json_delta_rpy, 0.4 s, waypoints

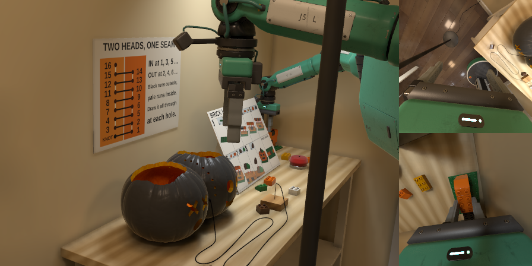R 293 -899 864, -1 -1 -100, 82 -58 0, 30. L 566 417 1164, 0 0 -100, 0 -100 0, 110. Base. Camera 636 1219 1345, -2 -97 -24, -100 1 5

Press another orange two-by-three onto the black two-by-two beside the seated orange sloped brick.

{"right": {"position": {"x": 0.2, "y": 0.0, "z": -0.4}, "grip": 0.45}, "left": {"position": {"x": 0.0, "y": -0.1, "z": 0.1}, "rotation": {"roll": -0.1, "pitch": 0.0, "yaw": 0.0}}}
